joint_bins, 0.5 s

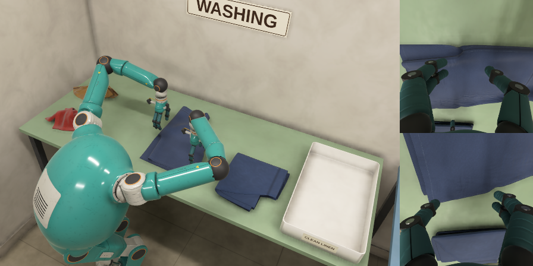R joints 127 61 -75 107 101 -89 48, 499 -91 81, 7 4 -100, 89 46 8, 100, tips 0 -59 146, 12 58 147, -12 58 147. L joints 152 76 -107 114 -64 79 89, 469 182 100, 1 -1 -100, 89 45 0, 69, tips 0 44 146, 12 -43 147, -12 -43 146. Torso joints 316. Base. Camera -259 -1078 1297, 46 59 -66, 81 -59 3

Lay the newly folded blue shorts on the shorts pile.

143 90 122 68 140 111 109 203 128 128 128 128 128 128 128 128 128 128 127 128 128 128 128 128 141 128 128 128 128 128 128 128 128 128 128 128 128 128
